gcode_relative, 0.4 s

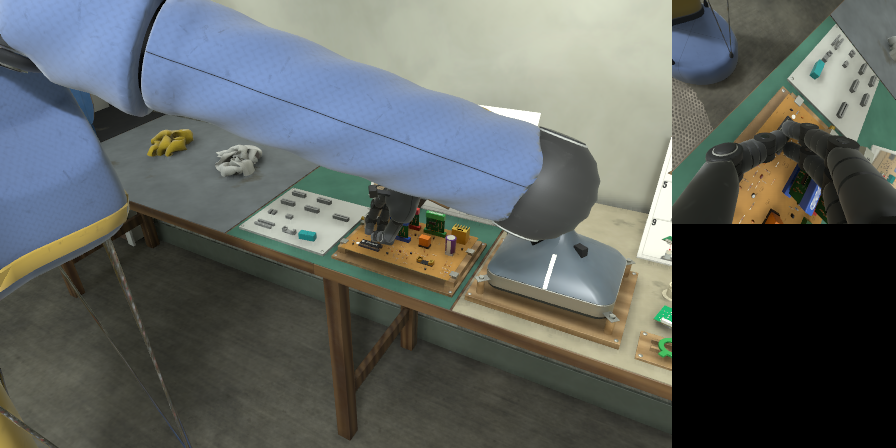R 700 -169 845, -3 53 -85, 67 64 38, 0, tips 0 -8 176, 15 7 177, -15 10 179. Base. Camera -98 -829 1520, 60 60 -53, 67 -74 -6

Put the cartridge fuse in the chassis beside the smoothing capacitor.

G91 G1 X18.6 Y-84.5 Z-0.9 A0.0 B0.0 C0.0 S0.2
